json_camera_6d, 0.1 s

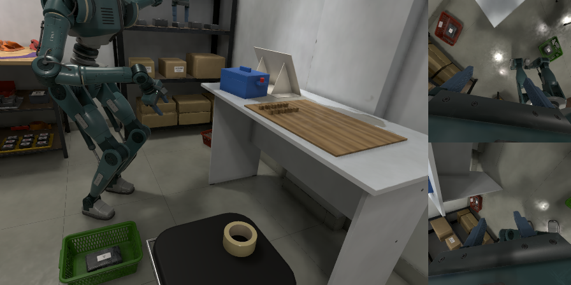R -232 -161 1171, 27 49 83, -28 86 -42, 60. L -190 -704 1479, -6 90 42, -44 36 -83, 110. Base. Camera 1119, 7 -90 -43
{"right": {"position": [-0.232, -0.161, 1.171], "rotation": [0.920, 0.123, -0.373, -0.285, 0.862, -0.418], "gripper": 0.060}, "left": {"position": [-0.190, -0.704, 1.479], "rotation": [0.898, 0.233, -0.373, -0.436, 0.358, -0.826], "gripper": 0.110}, "base": [0.000, 0.000, 0.000]}

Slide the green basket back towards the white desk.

{"right": {"position": [-0.262, -0.097, 1.151], "rotation": [0.826, 0.260, -0.500, -0.484, 0.781, -0.394], "gripper": 0.060}, "left": {"position": [-0.191, -0.704, 1.479], "rotation": [0.898, 0.233, -0.373, -0.436, 0.359, -0.825], "gripper": 0.110}, "base": [0.000, 0.000, 0.000]}
